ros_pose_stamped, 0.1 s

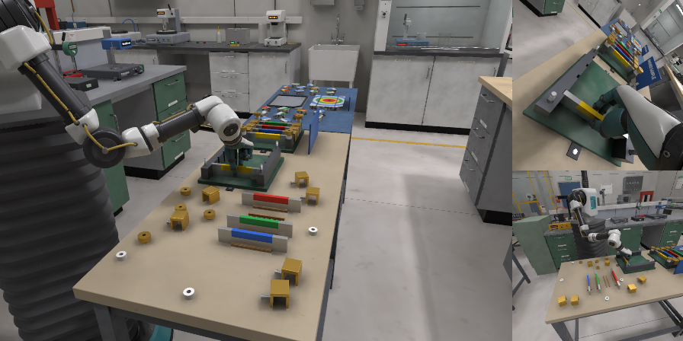R 521 -218 891, 3 -1 -100, 69 73 2, 5, tips 16 37 124, 24 57 125, 6 56 126, -10 43 56, -22 42 51. Base. Camera 90 -1167 1381, 42 80 -43, 88 -47 -1
pose: {position: {x: 0.5213, y: -0.2179, z: 0.8914}, orientation: {x: 0.370, y: 0.929, z: 0.003, w: 0.014}}
gripper: {position: 0.0047}
thumb: {thumb_x: 0.0156, thumb_y: 0.0367, thumb_z: 0.1244}
index: {index_x: 0.0239, index_y: 0.0566, index_z: 0.1249}
middle: {middle_x: 0.0062, middle_y: 0.0561, middle_z: 0.1259}
ring: {ring_x: -0.0100, ring_y: 0.0425, ring_z: 0.0560}
little: {little_x: -0.0218, little_y: 0.0416, little_z: 0.0507}
base: {forward: 0.0000, left: 0.0000, turn_left: 0.000}

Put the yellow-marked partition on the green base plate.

pose: {position: {x: 0.5211, y: -0.2179, z: 0.8899}, orientation: {x: 0.370, y: 0.929, z: 0.003, w: 0.014}}
gripper: {position: 0.0000}
thumb: {thumb_x: 0.0165, thumb_y: 0.0526, thumb_z: 0.1189}
index: {index_x: 0.0225, index_y: 0.0497, index_z: 0.1227}
middle: {middle_x: 0.0058, middle_y: 0.0476, middle_z: 0.1217}
ring: {ring_x: -0.0105, ring_y: 0.0420, ring_z: 0.0565}
little: {little_x: -0.0211, little_y: 0.0408, little_z: 0.0514}
base: {forward: 0.0000, left: 0.0002, turn_left: 0.000}
